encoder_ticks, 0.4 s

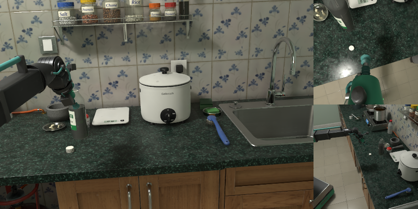R joints -29 96 119 142 -3 -63 -14, 792 399 200, 50 22 -84, 64 -75 19, 40. Torso joints 599. Camera 220 -485 540, 71 63 -32, 65 -76 -4
1718,3145,119,142,2009,1327,1888,40,599

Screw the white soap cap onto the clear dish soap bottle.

1685,3111,170,193,2040,1076,1697,40,599
